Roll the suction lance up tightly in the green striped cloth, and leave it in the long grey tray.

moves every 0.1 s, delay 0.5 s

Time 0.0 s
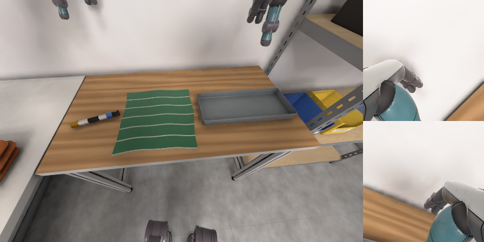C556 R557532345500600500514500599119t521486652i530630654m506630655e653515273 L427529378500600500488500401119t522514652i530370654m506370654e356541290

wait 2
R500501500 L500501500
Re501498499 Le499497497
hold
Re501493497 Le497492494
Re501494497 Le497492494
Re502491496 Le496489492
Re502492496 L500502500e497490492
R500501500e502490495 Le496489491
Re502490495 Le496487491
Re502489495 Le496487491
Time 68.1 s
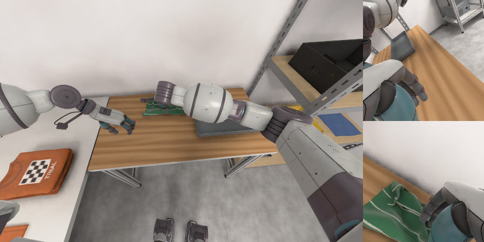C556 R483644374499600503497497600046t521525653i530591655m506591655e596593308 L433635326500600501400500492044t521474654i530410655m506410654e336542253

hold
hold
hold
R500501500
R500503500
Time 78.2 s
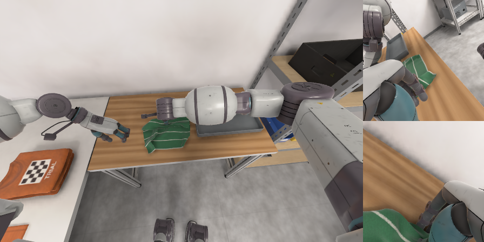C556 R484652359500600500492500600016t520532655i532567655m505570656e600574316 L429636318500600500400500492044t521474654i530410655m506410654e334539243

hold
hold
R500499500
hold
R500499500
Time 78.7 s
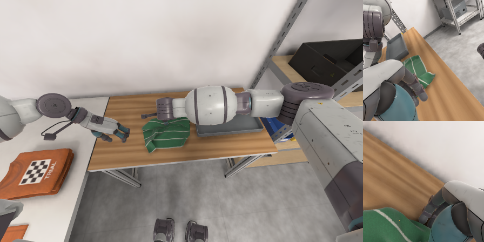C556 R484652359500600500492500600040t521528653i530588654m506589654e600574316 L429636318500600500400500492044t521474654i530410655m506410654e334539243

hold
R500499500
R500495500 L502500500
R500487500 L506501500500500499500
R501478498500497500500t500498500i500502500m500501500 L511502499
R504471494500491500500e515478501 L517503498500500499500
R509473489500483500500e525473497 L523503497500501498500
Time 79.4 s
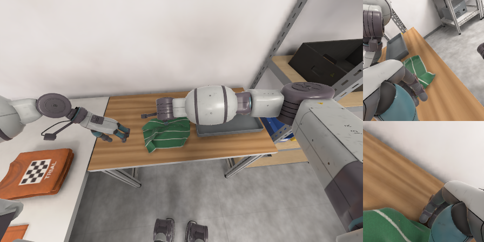C556 R484652359500600500492500600041t521528653i530589654m506589654e600574316 L429636318500600500400500492044t521474654i530410655m506410654e334539243

R514483484500474500500e536475490 L528504496
R516495480499468501500e540479485 L532505496500500498500
R517501478499466501500e539479484 L534505497500500498500
R517500478500466501500e535475485 L534505497500500497500
R517501478500466501500 L533505497
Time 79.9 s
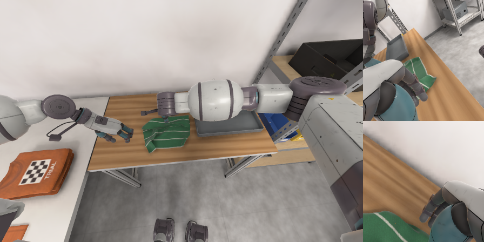C556 R485642357500600501484500599043t521526653i530590654m506590654e603569316 L434637317501600500400501492044t521474654i530410655m506410654e334540245

R516501478499465501500 L533506496501500497500
R516502478499465500500 L534505496
R516501480499467500500 L531505496500500498500
R514501482499471501500e497450504 L525506497500500498500
R513500485498474501500e491452506 L520507498500500498500
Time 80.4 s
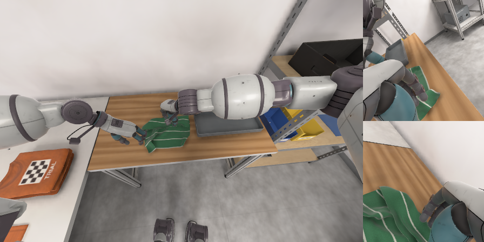C556 R493640347500600501434499576044t521526653i530591654m506590654e620557310 L451639316505600500400505493044t521474654i530410655m506410654e337545255

R512500486499476500500e492466504 L515508498
R511501486499477499500e503496498 L511509499
R511502485499478500500e513525491 L509510499501500499500
R512506480499477500500e520542486 L508512500
R513509476499478500500e516536487 L507514500
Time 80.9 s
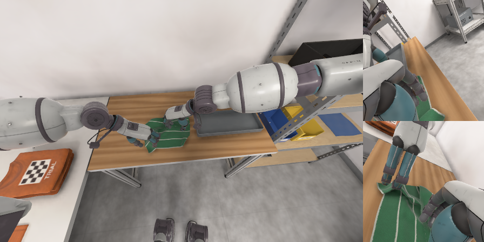C556 R500641336500600501404499529044t521526653i530591654m506590654e626539308 L466642314508600500401508493044t521474654i530410655m506410654e341551266

R509513475499484500500 L504514500
R504511481499492500500 L502511500
R501508489 L500506500
R500503495
L500500500
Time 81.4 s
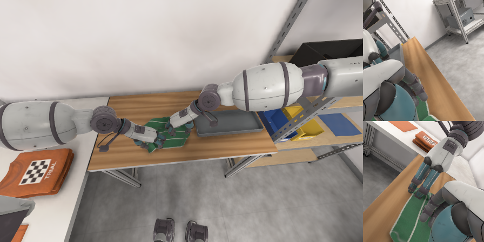C556 R506642328499600501401499489044t521526653i530591654m506590654e630539305 L471647314509600501401509493044t521474654i530410655m506410654e344555271

hold
hold
L500501500
L500504500
L500505500
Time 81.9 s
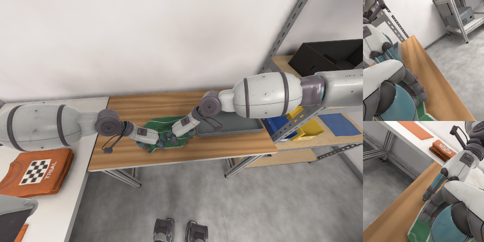C556 R508645321499600500402499478044t521526653i530591654m506590654e633546303 L472651314509600501401509493044t521474654i530410655m506410654e345558273

L500504500
L499502500
L497502501
L493501502
L488501503t500502500
L485501503
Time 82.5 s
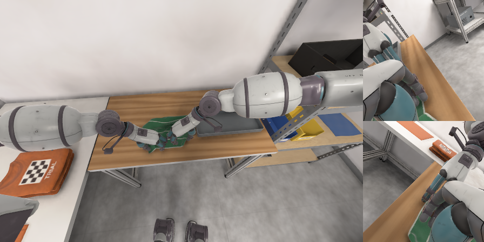C556 R508646321499600500402499478044t521526653i530591654m506590654e632546303 L472652314509600501401509493044t521474653i530410655m506410654e345558273

L484502503t499503500
L484502503
L483502504t499504500
L485502504
L487502503t500505501
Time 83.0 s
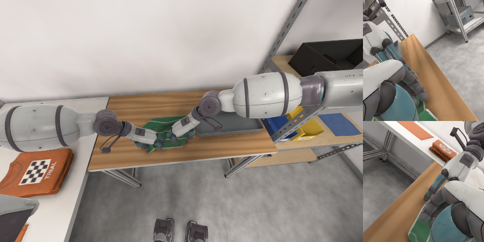C556 R508646321499600500402499478044t521526653i530591654m506590654e632546303 L469652314509600501401509493042t522472653i530410655m506410654e344557272

L491502502t500505501
L495502501
hold
hold
R495503501 L500498500t500505501
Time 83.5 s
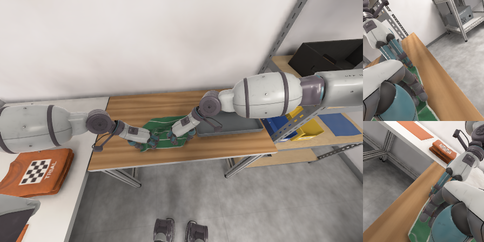C556 R508646321499600500402499478044t521526653i530591654m506590654e632546303 L461652316509600501401509493042t521473653i530410655m506410654e342554267

R489506502 L500495501499500501500
R485510503 L503495504499500504500
R486512503 L505498506499500507500t500498500
R491513502e490505507 L505502506499500506500t500497499
R496512501 L503504503499500504500t500497499
R499508500 L501503501
